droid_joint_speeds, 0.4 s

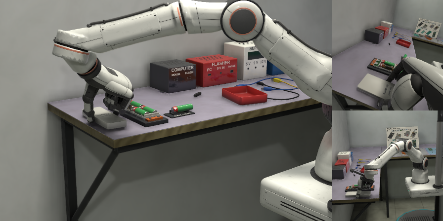R joints -51 45 60 -79 121 114, 599 387 22, 38 -5 -92, -8 -100 2, 34, tips 23 28 176, 20 101 178, 9 64 88, -14 61 79, -32 60 72. Torso joints 347. Camera -713 1162 471, 77 -58 -28, -61 -80 0

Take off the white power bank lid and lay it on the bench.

[0.00, -0.01, 0.01, 0.00, 0.00, 0.00, 0.75, -0.007, -0.095, 0.022, -0.016, 0.091, 0.027, 0.000, 0.000, 0.000, 0.000, 0.000, 0.000, 0.000, 0.000, 0.000, 0.000]
